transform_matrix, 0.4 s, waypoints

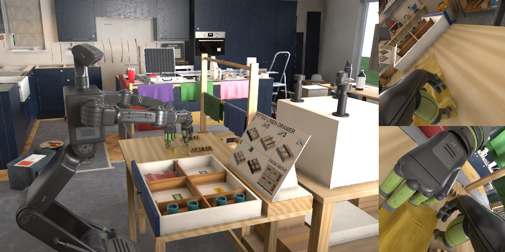R 616 122 48, 16 -3 -99, 29 96 2, 22, tips 15 28 124, 24 65 125, 6 66 125, -10 40 66, -21 39 60. L 508 169 37, 0 -1 -100, 28 96 -2, 39, tips 15 -20 125, 24 -74 125, 6 -74 125, -9 -40 66, -21 -39 60. Base. Camera -101 -1676 717, 36 89 -28, 93 -38 0
right matrix: -0.944 0.289 0.159 0.616 0.288 0.957 -0.032 0.122 -0.162 0.016 -0.987 0.048; gripper: 0.022; thumb: 0.015 0.028 0.124; index: 0.024 0.065 0.125; middle: 0.006 0.066 0.125; ring: -0.010 0.040 0.066; little: -0.021 0.039 0.060
left matrix: -0.959 0.282 -0.004 0.508 0.282 0.959 -0.015 0.169 0.000 -0.015 -1.000 0.037; gripper: 0.039; thumb: 0.015 -0.020 0.125; index: 0.024 -0.074 0.125; middle: 0.006 -0.074 0.125; ring: -0.009 -0.040 0.066; little: -0.021 -0.039 0.060
base: 0.000 0.000 0.000

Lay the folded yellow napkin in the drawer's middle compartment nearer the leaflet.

right matrix: -0.956 0.292 0.009 0.591 0.292 0.956 0.015 0.050 -0.004 0.017 -1.000 0.048; gripper: 0.038; thumb: 0.015 0.020 0.124; index: 0.024 0.073 0.125; middle: 0.006 0.074 0.125; ring: -0.010 0.041 0.066
left matrix: -0.959 0.282 -0.004 0.496 0.282 0.959 -0.014 0.082 0.000 -0.015 -1.000 0.043; thumb: 0.015 -0.020 0.124; index: 0.025 -0.074 0.126
